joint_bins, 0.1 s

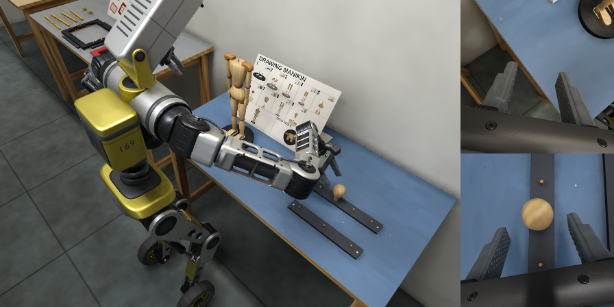R joints 61 55 -81 91 -143 92 117, 479 -429 99, 15 -61 -78, -97 -24 0, 67. L joints -6 53 26 119 -99 91 -30, 387 352 225, 41 -41 -82, -71 -71 0, 45. Torso joints 416. Base. Camera -257 -738 979, 45 53 -72, 75 -66 -1

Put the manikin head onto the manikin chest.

126 127 127 122 127 122 126 155 128 128 128 128 128 128 128 105 128 128 128 128
